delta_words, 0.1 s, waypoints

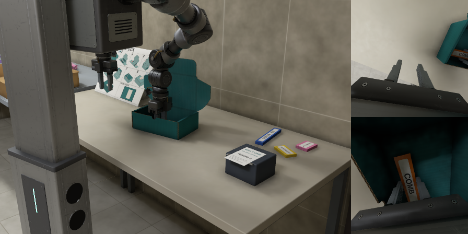R -64 552 1435, 0 100 0, 55 0 83, 34. L -306 410 1545, 0 100 0, 84 0 -55, 40. Base. Camera 1353, 0 34 94, 100 0 0

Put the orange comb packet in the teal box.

R down 2 ccw 1 close 7 L right 0 tipaway 1 B500500500
